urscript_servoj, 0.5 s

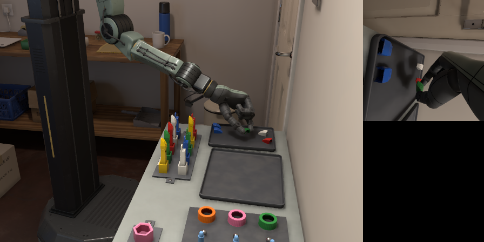R joints 16 7 70 45 -26 -117, 680 -120 48, 61 -49 -62, 63 78 0, 6, tips 19 38 148, 21 73 150, 8 53 81, -13 49 72. Torso joints 784. Base. Camera 864 -1290 617, -30 85 -42, 94 34 1
servoj([0.2747, 0.1164, 1.2277, 0.7892, -0.4453, -2.0491])
rq_move(242)
set_thumb([0.019, 0.038, 0.148])
set_index([0.021, 0.073, 0.150])
set_middle([0.008, 0.053, 0.081])
set_ring([-0.013, 0.049, 0.072])
set_torso([0.784])
set_base([0.000, 0.000, 0.0000])

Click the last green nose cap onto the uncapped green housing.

servoj([0.5123, 0.1907, 1.3560, 0.8030, -1.1003, -2.0951])
rq_move(255)
set_thumb([0.020, 0.046, 0.146])
set_index([0.022, 0.065, 0.147])
set_middle([0.008, 0.054, 0.076])
set_ring([-0.013, 0.050, 0.068])
